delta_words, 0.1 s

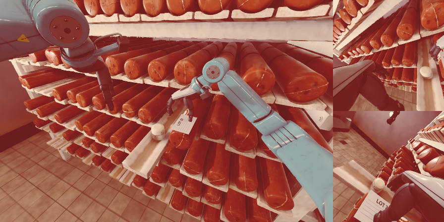R 55 306 464, 0 100 0, -86 0 51, 74, tips 15 2 125, 21 92 126, 4 92 126. L -166 178 362, 10 99 3, 34 0 -94, 80, tips 15 1 124, 21 -94 126, 4 -95 125. Camera 1733, 0 52 85, 100 0 0

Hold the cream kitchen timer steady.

R left 22 up 6 away 4 tipaway 1 cw 8 open 1t500500500i500499500m500500500 L left 4 down 40 away 24 tipaway 3 tipright 8 close 5t500497500i500502500m500501500
